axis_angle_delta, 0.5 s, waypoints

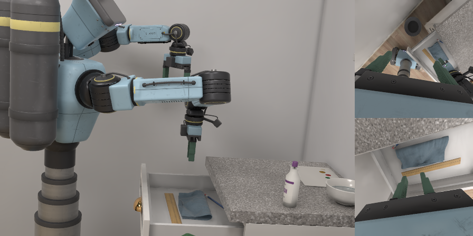R 398 -233 853, 0 0 -100, -60 -80 -1, 34. L 486 -20 1072, 0 0 -100, 0 -100 0, 110. Camera -844 -1512 1380, 66 72 -21, 75 -66 8

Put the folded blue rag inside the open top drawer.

right position: -0.1 -0.1 0.3; rotation: -0.48 0.82 -0.33 0.2
left position: 0.0 0.0 0.0
